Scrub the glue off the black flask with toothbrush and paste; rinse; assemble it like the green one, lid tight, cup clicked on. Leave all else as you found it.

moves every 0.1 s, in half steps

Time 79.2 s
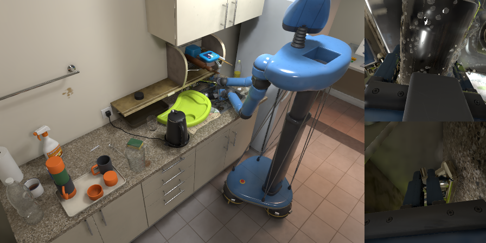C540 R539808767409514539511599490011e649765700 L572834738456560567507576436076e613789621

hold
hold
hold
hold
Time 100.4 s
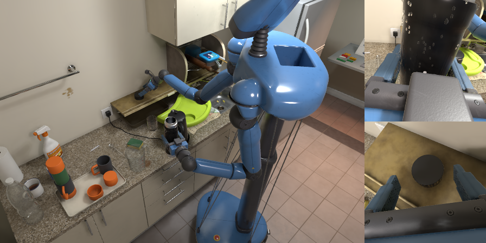C540 R424765656427567515520500598094e530739600 L480740514457500590590500543076e584753460

hold
hold
R494512502
R486524504
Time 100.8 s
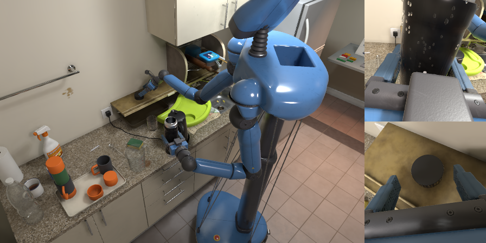C540 R424766656427567515520500598094e530739600 L480740514457500590590500543076e584753460

R476534506
R471540508
R471538508
R476532506
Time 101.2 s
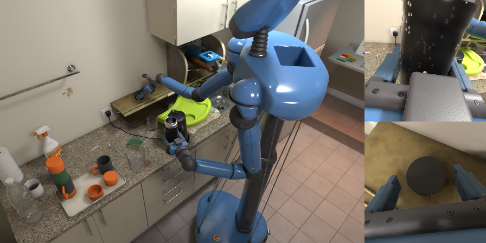C540 R418774658427567515519500598094e525735602 L480740514457500590590500543076e584753460

R482522503
R490514502
R496504502
hold
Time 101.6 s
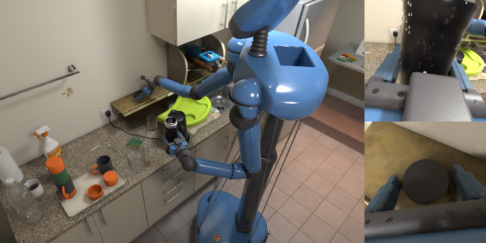C540 R415778658427567515519500598094e522733603 L480740514457500590590500543076e584753460

hold
R500502500499502498460
R500502500499502498460
R500502500500500500460
